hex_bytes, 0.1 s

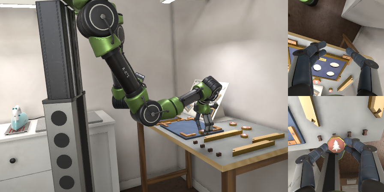R 272 359 1082, 0 100 -1, 35 -1 -94, 39, tips 0 -28 145, 12 28 147, -12 28 146. L -89 349 1688, 0 100 0, -59 0 81, 50, tips 0 34 145, 12 -33 147, -12 -33 147. Base. Camera 1292, -1 15 99, 100 6 0

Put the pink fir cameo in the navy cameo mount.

7367658047F57FD926CEE80080080080080080080080080080080080080080080099A800800800800800800800800800800800800
